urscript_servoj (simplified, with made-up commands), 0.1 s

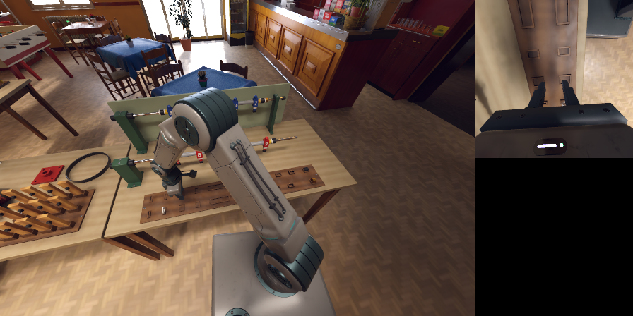R joints -41 38 11 108 -12 35 142, 376 374 93, 0 0 -100, -99 -13 0, 34. Torso joints 537. Base. Camera 1 144 764, 65 -6 -76, -9 -100 0
servoj([-0.7242, 0.6649, 0.1870, 1.8878, -0.2033, 0.6120, 2.4831])
rq_move(176)
set_torso([0.537])
set_base([0.000, 0.000, 0.0000])

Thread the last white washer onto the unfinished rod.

servoj([-0.8263, 0.7321, 0.1763, 1.8056, -0.2024, 0.6224, 2.5660])
set_base([0.000, 0.000, -0.0003])
